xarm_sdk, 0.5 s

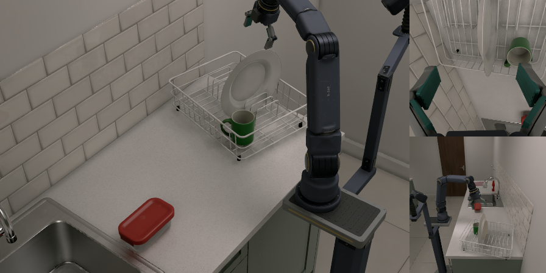R 508 -253 359, 31 -8 -95, -91 25 -32, 96. Camera -458 1197 1394, 49 -59 -64, -78 -62 -3
arm.set_servo_cartesian([507.6, -252.9, 358.8, -161.2, 0.2, -105.0])
arm.set_gripper_position(850)

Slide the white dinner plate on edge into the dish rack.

finish()
